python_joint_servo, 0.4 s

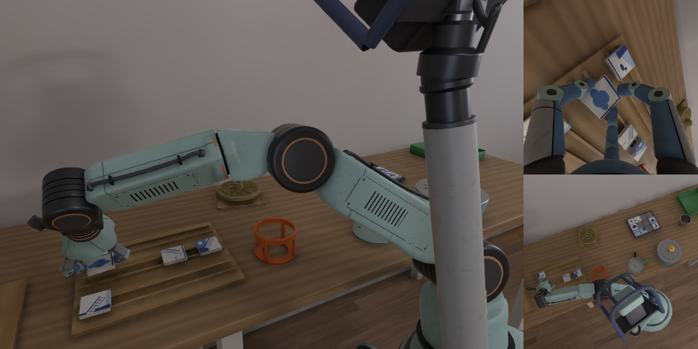R joints -50 39 55 -49 71 146, 574 407 844, 55 -25 -80, 1 -95 30, 44, tips 0 -35 146, 17 9 142, -29 20 147. Torso joints 27. Base. Camera -61 614 1260, 60 -70 -39, -76 -64 -2
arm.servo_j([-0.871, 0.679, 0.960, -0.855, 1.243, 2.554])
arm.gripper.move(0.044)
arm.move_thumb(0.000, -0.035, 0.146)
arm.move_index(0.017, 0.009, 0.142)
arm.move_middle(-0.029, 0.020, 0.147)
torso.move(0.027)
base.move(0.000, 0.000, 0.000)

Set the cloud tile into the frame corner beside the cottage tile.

arm.servo_j([-0.770, 0.381, 1.362, -0.837, 1.107, 2.556])
arm.gripper.move(0.029)
arm.move_thumb(0.000, -0.023, 0.143)
arm.move_index(0.016, 0.009, 0.143)
arm.move_middle(-0.019, 0.004, 0.141)
